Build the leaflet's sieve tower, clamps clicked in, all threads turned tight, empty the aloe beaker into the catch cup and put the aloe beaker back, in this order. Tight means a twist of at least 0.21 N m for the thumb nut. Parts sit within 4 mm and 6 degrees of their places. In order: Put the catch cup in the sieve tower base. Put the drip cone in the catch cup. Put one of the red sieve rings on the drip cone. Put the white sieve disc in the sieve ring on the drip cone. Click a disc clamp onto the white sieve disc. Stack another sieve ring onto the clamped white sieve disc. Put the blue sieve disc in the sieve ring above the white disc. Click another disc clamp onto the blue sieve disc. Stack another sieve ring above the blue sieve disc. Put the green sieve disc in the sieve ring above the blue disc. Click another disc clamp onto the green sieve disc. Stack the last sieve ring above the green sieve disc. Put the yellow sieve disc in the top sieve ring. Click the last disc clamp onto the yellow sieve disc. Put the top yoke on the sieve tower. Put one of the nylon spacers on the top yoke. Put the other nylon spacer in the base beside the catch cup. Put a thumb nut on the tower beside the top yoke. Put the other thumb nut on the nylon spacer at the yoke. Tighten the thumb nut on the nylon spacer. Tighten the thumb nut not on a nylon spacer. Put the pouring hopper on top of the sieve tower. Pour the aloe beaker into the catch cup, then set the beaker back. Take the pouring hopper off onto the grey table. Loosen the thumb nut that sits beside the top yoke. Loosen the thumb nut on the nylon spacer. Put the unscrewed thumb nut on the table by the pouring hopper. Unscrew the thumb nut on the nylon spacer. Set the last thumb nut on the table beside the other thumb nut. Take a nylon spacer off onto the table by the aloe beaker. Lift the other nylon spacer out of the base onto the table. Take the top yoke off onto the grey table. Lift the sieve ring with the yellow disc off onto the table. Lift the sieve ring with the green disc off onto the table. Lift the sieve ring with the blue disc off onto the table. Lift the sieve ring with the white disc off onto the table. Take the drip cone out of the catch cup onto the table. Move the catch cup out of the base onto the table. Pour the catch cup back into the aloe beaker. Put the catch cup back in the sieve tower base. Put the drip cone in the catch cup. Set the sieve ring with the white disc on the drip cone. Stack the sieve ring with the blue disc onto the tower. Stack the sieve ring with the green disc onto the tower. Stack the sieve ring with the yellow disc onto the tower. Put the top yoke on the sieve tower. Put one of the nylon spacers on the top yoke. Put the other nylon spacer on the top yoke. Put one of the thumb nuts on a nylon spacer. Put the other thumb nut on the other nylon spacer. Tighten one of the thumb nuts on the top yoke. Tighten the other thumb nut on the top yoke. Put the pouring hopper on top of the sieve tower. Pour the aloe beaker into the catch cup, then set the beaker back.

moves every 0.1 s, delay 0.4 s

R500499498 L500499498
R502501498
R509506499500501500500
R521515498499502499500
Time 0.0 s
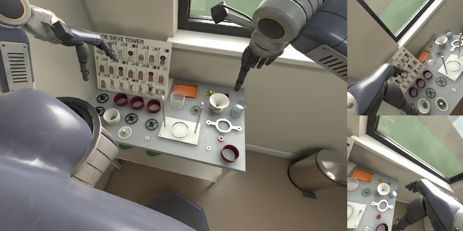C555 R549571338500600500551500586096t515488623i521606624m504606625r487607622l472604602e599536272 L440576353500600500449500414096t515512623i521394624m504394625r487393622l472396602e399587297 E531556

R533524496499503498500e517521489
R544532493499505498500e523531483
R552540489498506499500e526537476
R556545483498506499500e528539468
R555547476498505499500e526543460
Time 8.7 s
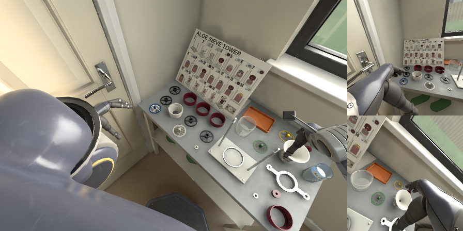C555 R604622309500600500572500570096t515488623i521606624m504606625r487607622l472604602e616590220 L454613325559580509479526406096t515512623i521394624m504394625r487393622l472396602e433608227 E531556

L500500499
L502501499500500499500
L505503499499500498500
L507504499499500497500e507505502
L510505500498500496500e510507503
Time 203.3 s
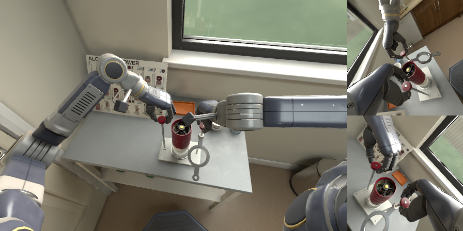C551 R524606328499600500488500599020t518531623i524563624m507568626r490541557l479541552e608545297 L487606335500600500400500498021t513471624i524434626m506435625r490459557l479459552e407590294 E495552

Rt492508497i499493498m503487495 Lt503466486i497521493m500516493
Rt494505499i499494499m503489496 Lt502474490i497516495m500512495
R504500493t493497502i500499500m501493497r500499502l500499501 Lt500491498i499505499m499504499r500501500
R504500493498497499500t490481506i501508501m501504500r500499503l501498505 L500498498500497501500t500501500i500499500m499499500
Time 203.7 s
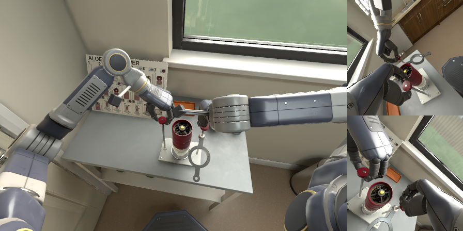C551 R524606328498600501507499600000t527552616i523556622m502560623r490543556l478541551e601545304 L488606334501600500401501517021t515470624i524434626m506436625r490459556l478459551e410587296 E495552

R503500493498479499500t488469508i501514502m501511501r500498508e520499478 L500499498500479501500t500502500i500498500m500498500
R503500493498461499500t487465508i501513501m501512501r500498507l500499504e538501458 L500499498501461501500t500503500i500497500m500497500
R505501492499456499500t485461507m500510501e536499453 L501498497501456500500t500504500i499497500m500497500
R507503493499459499500t483458506m500504500r500499503l500500502e527493459 L502499498500460500500t500507500i499495499m500494500r500500503l500500503
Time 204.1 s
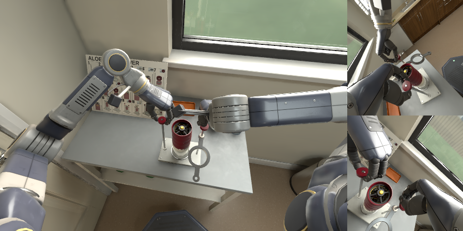C551 R524606328499600501507499600000t528552617i523559624m505561625r490543557l478541551e601545304 L488606334501600500401501516022t515471624i524433626m505435625r490458556l478459551e410587296 E495552

R505501499500461500500t486477500r500500502e517495470 L502500500500462500500m501493500r500501503l500501503
R501500502500463501500t498501500m500499500e512503480 L501500501500464500500i500498500m501496500r500501507l501503504
R499499502501464501500t503511500l500500502 L499500501500465500500m501499500l501502505
R498499500501468501500e506526496 L499500499500468500500t501501500i500501500m500501500l500500503
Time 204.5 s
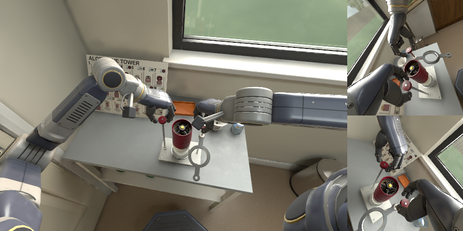C551 R524606327501600499456501590037t518521624i524572625m506574626r490540564l478539556e612544292 L487606334500600501407500463030t514474624i524429626m505431625r490458556l478459551e405590292 E495552

R498498499501481501500t503507500 L500499498500481499500m500501500r500500502l500500503
R500499498500493501500l501500501 Lr500500502
L499499499500499500500r500500502
Ll500500501
